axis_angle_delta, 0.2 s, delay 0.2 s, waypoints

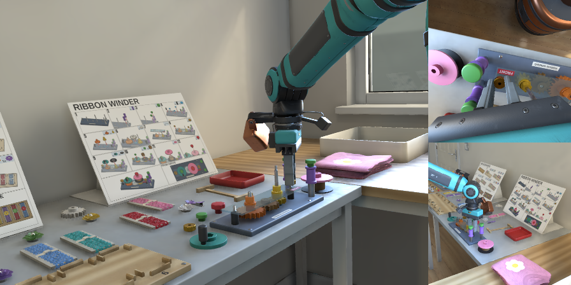R 571 -295 61, 0 0 -100, -49 87 0, 22. Camera -60 538 311, 72 -68 -15, -69 -72 -6

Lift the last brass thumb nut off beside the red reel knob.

position: 0.1 0.0 0.3; rotation: 0.00 0.00 1.00 52.0; gripper: 0.0
